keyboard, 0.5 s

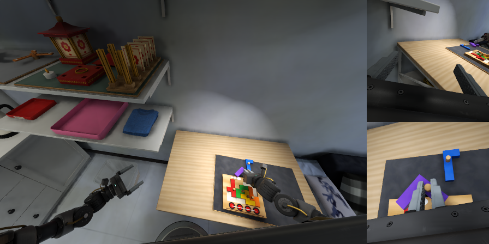R 394 774 323, 4 71 71, 100 1 -7, 13. L -269 723 284, 75 7 66, 66 3 -75, 110. Base. Camera 882, 0 72 70, 100 0 0

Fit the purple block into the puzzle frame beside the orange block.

R> d21 s34 e21 x5
